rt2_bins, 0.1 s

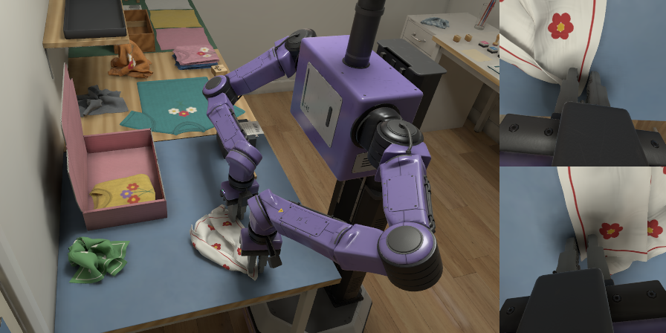R 352 46 13, 5 1 -100, 99 16 5, 15. L 353 228 13, 3 -1 -100, -98 19 -3, 16. Base. Camera 632 825 896, -28 -71 -64, -95 31 7

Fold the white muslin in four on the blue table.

0 128 128 128 128 128 128 227 129 128 128 128 128 128 226 128 128 128
